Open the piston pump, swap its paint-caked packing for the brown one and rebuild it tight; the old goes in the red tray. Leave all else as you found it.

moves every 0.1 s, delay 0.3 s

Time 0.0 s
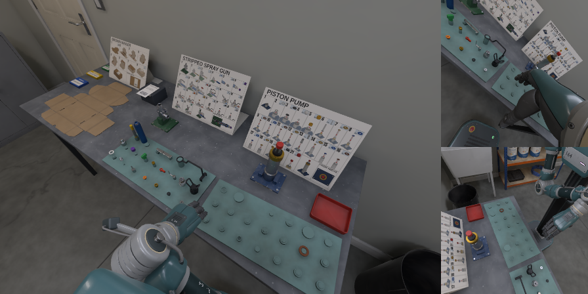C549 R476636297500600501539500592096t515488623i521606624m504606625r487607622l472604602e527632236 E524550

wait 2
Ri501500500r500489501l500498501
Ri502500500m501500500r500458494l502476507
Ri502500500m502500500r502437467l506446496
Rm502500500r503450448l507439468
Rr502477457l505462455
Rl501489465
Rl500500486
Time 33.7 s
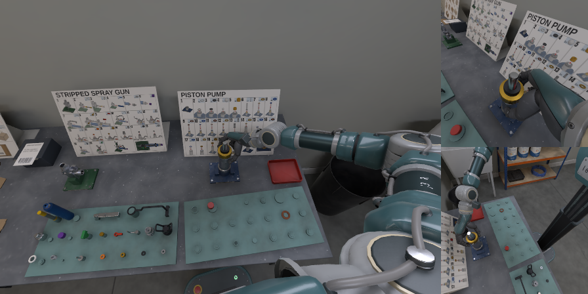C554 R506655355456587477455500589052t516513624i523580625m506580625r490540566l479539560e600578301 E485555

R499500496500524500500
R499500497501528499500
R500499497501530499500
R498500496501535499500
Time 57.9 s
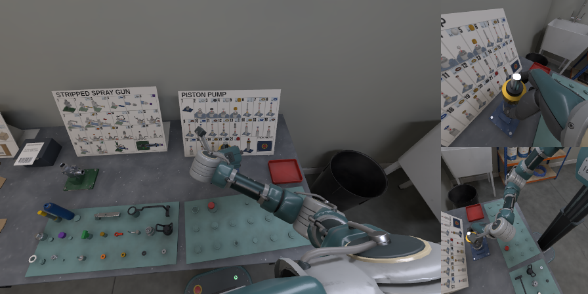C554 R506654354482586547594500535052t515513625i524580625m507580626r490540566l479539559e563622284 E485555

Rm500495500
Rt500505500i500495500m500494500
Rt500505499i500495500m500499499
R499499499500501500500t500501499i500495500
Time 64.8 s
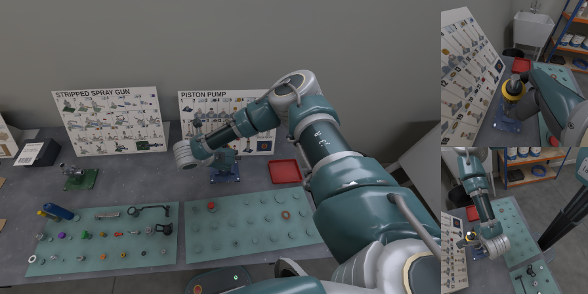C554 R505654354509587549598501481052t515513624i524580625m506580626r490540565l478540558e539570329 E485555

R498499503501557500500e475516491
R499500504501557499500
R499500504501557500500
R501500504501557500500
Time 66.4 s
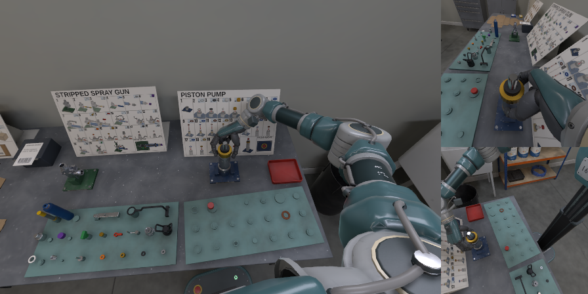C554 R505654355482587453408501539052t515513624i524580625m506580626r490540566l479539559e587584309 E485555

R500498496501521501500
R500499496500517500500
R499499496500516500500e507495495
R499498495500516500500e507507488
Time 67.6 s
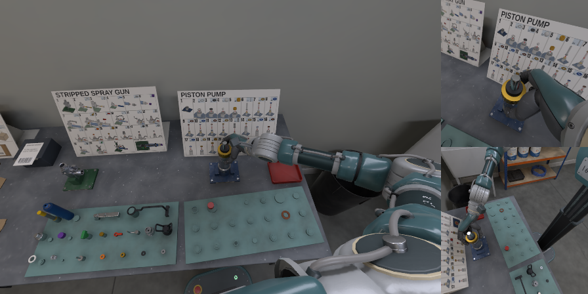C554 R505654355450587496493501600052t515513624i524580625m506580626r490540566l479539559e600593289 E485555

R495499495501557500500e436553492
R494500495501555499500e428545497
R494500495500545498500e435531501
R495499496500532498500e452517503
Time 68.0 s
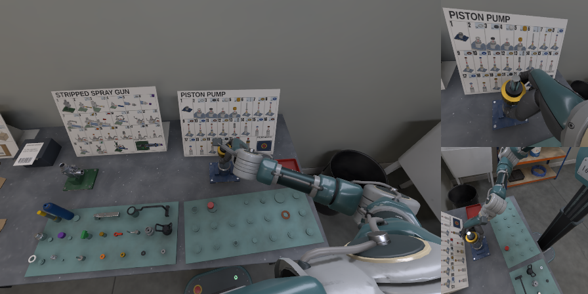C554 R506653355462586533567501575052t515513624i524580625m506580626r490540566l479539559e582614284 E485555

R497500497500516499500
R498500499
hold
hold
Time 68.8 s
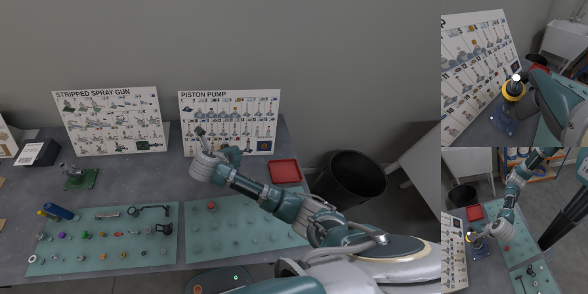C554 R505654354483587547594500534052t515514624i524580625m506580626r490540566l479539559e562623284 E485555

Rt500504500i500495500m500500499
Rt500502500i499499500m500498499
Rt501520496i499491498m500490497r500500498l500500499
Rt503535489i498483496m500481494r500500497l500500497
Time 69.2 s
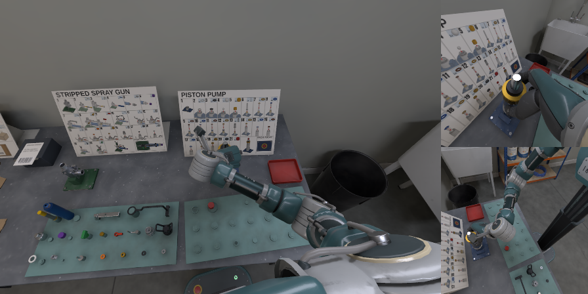C554 R505654354483587547594500534042t515518624i524574626m506576626r490540566l479539559e562623284 E485555

R499499499500496500500t505542483i498477493m499478491
R501499499500485500500m499478492r500500497l501500497
R502499500500472500500t505542483i497476493m499476492r500500497
R503499501500461500500t504541483m501477492l501501498e557474501
R503499502500453501500t503540484i497478494m501479493r500500497l500500498
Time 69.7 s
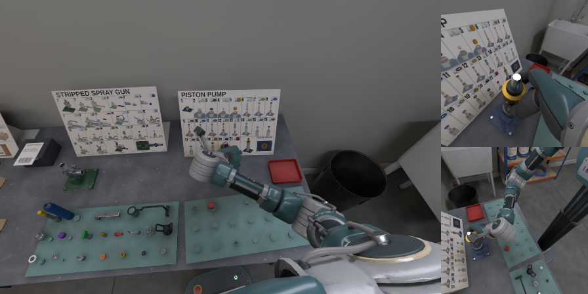C554 R506654354478587545590500543037t516521624i525573625m505574625r490540563l479540556e567622283 E485555

R502500503499450501500t503543482i497477493m501478492l500500498
R501500503499450501500r500501497l500500498e551449510
R500500502499452501500l500501498
R500500502499455501500r500501498
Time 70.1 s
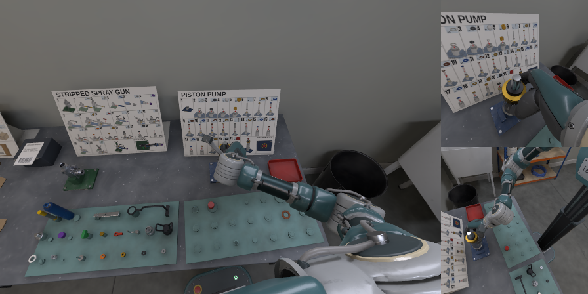C554 R505654355456587523546500589037t516520624i525572625m506573625r490540560l479540554e590608285 E485555

R500500502500466501500
R500499501500477501500
R499499500500482501500m499479493r500501499l500501499
R499500500500483501500e499475519
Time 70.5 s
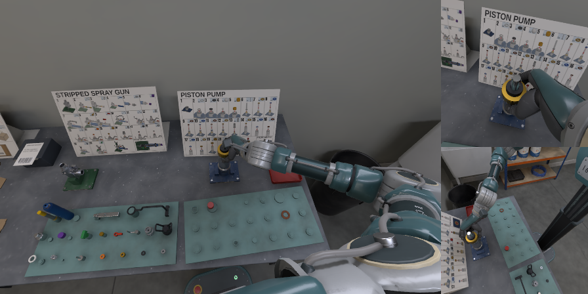C554 R505654355451587494489501599037t516520624i526572625m506573625r490541557l479541552e601589292 E485555

R499500500500483500500t503541484i496480494m500480494
R500500501500483499500t502534488i496483495m501484495r499501499
R500500502500483499500t503537487i496482495m501482495e494493511
R500500502500483500500t503541484i496479494m500480494
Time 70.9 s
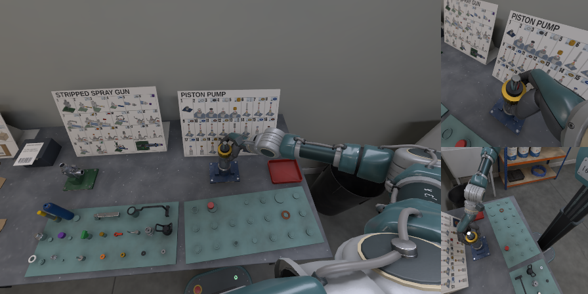C554 R505653355454586481462500592037t516520624i525572625m505573625r490542556l478542551e601580300 E485555

R499500501500482500500t503545481i497478493m499480493e492516499
R499500501500482500500
R499500501499482500500t502544481e487521500
R499501502499474499500
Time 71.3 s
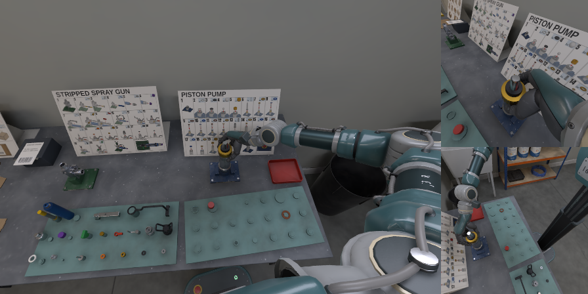C554 R506653356460587470440500580038t517520624i524572625m506572625r490543556l478542551e598580303 E485555

R498500502499461499500
R496500501499457500500
R495500499499462500500
R497499497499474500500
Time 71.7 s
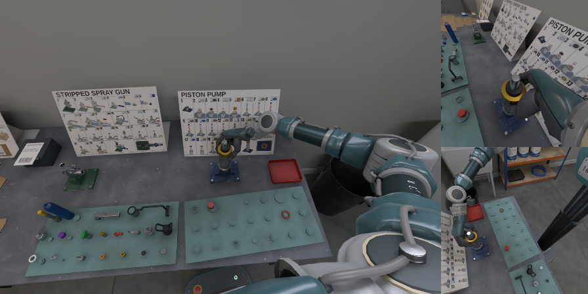C554 R505653356473587459416500555037t517520624i525572625m505572625r490543556l478542551e588588307 E485555

R499497497
R500496497499497499500
R500494498
R499494498
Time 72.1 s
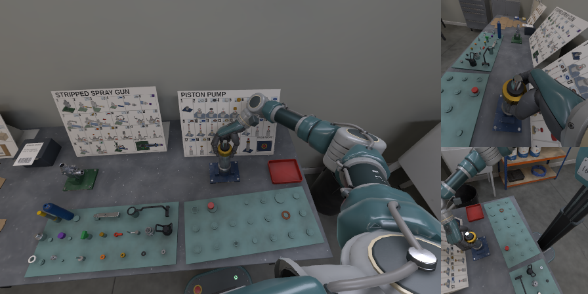C554 R505653355494587451401499511037t516520624i524572625m505572625r490543556l478542551e576589313 E485555

Rt505543482m501478492
hold
hold
hold
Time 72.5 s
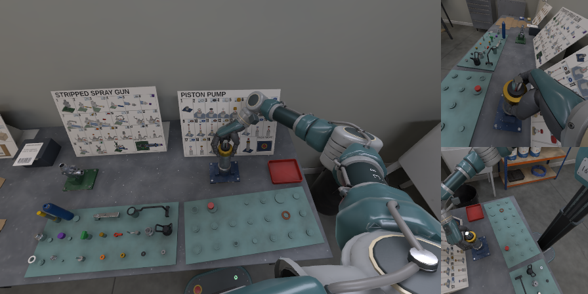C554 R505652355495586450401500510037t512521624i524572625m505574625r490543556l478542551e575589313 E485555

R498496497502500500500t507541484i497479494
R497496496504500499500t508540485m501479493
R498496496503500499500t508539485i497480494
R498497497502500500500t507538486m500480493
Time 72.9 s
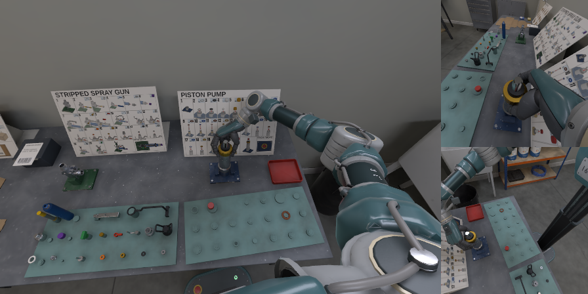C554 R505652355495587450401500510037t511521624i525572625m505574626r490543556l478542551e576589313 E485555

hold
Rt507537486
R499497499
hold
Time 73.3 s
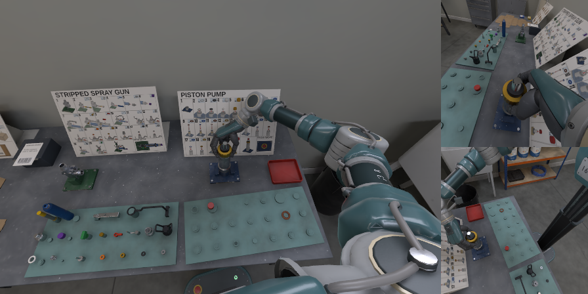C554 R505652354496589454401501510038t512521624i525572625m506574626r490543556l478542551e578588312 E485555

hold
R499496499t507536487i496481494m500481493
R498495499
hold
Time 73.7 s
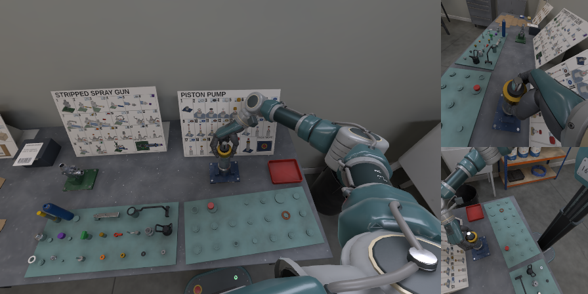C554 R505652354496589454401501510038t513521624i525572625m505574626r490543556l478542551e578588312 E485555

R498496499
R499494500
hold
hold
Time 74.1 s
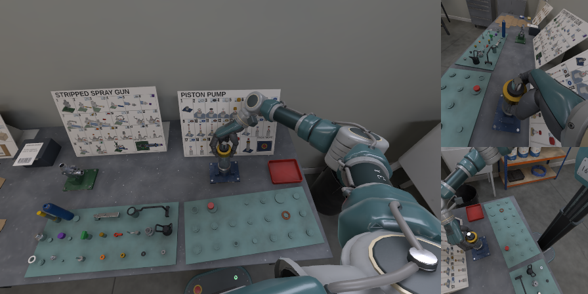C554 R504652354496589454401500510038t515520624i523573625m505573626r490543556l478542551e578588312 E485555

hold
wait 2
R500497498
R501496498
hold
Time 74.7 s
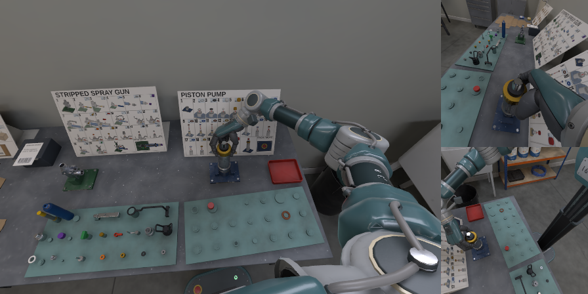C554 R504651354496589454401500510038t515520624i523573625m505573626r490543556l478542551e578588313 E485555

hold
hold
R500494499
R501491498501500500500
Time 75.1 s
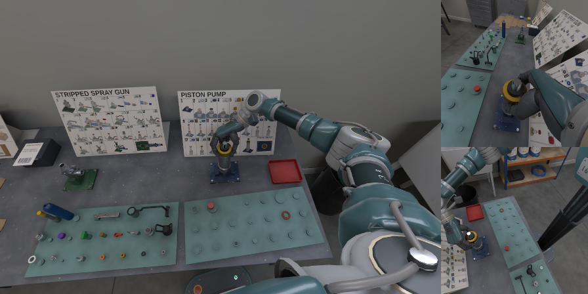C554 R505651354496589454401500510038t515520624i523573625m505573626r490543556l478542551e578588312 E485555

R501484499501500501500
R500479499
R499474499e505488504
R499472499
R499470500
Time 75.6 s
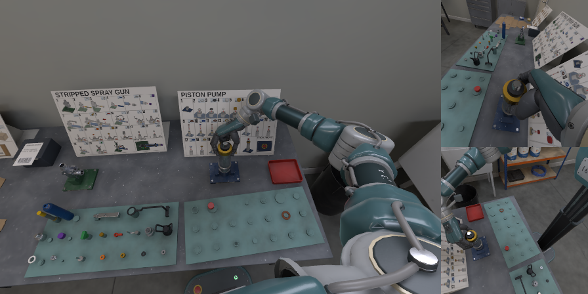C554 R505647354495589455401499510038t515520624i523573625m505573626r490543556l478542551e581586312 E485555

R499470499
R499469499t504536487m501482494
R499467500
R499462499
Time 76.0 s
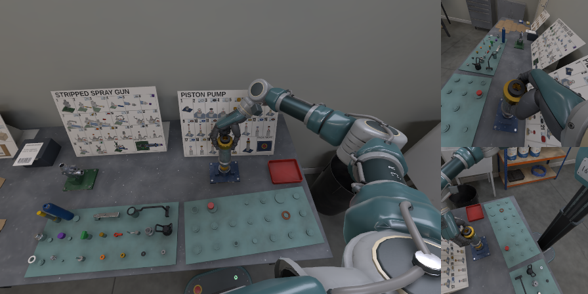C554 R505635354495589455401499510038t515520624i523573625m505573626r490543556l478542551e583581313 E485555

R499457499e504484504
R499454499e504482504
R499454498e503483504
R501456492e507485500
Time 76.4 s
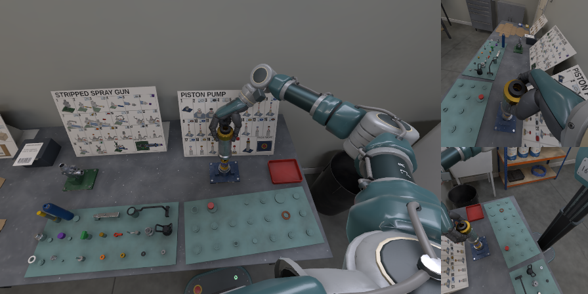C554 R505622354495589455400499510038t514521624i523573625m506574626r490543556l478542551e586576314 E485555

R504462483e513486495
R509477467e524490485
R512491454e532493476
R514499448e534494471
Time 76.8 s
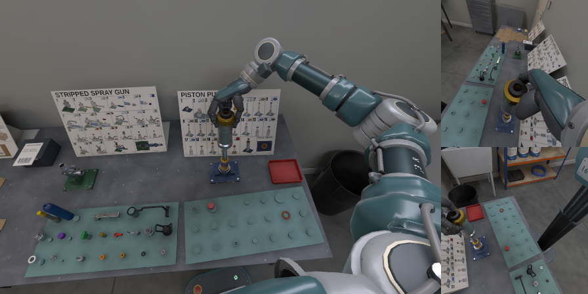C554 R506604352495589455400500510038t514521624i523573625m506574626r490543556l478542551e590569313 E485555

R514499448
R513503449
R513508451
R512519457
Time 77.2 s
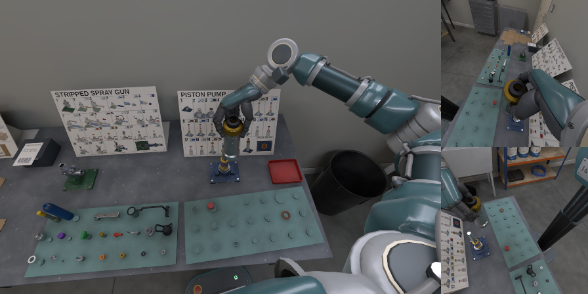C554 R512601333495589455401500510038t514521624i523573625m506574626r490543556l478542551e604565302 E485555

R509531465
R506542478
R502547489
R500550496
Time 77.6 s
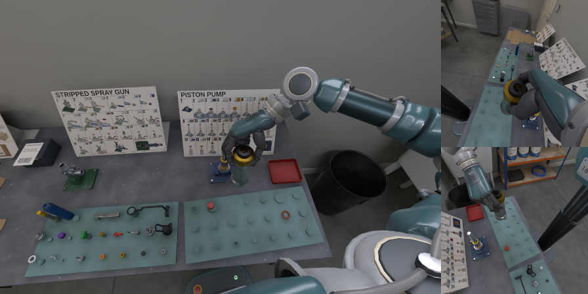C554 R518611313495589455401500510038t514521624i523573625m506574626r490543556l478542551e613563291 E485555

R500551498e494515503
R500550498e493516504
R500549498e492519503
R500546498e491520503
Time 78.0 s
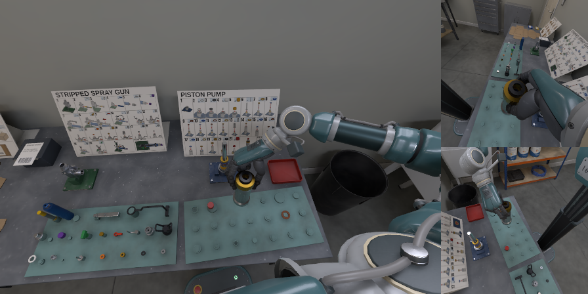C554 R518630310495589454401499510038t514521624i523573625m506574626r490543556l478542551e612569290 E485555

R500541498e490519503
R499530499e492515502
R499520499e495510501
R500511499e497506500
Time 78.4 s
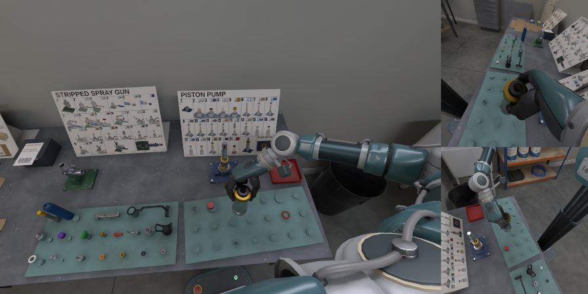C554 R519652310495589454401499510038t513521624i523573625m506574626r490543556l478542551e608578291 E485555

R500507498e498504500
R499505499e498502501
R499504499
R499501500
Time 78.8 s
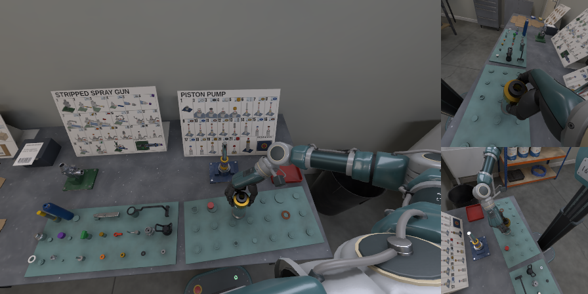C554 R519661310495589454401499510038t513521624i523573625m506574626r490543556l478542551e606582292 E485555

R499499500t507536487i499480495m500481493
hold
hold
hold
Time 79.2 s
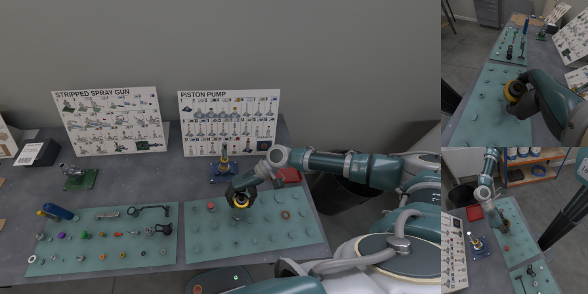C554 R519664310495589455401499510038t513521624i523573625m506574626r490543556l478542551e605583292 E485555

R499499499
hold
R500499499
hold
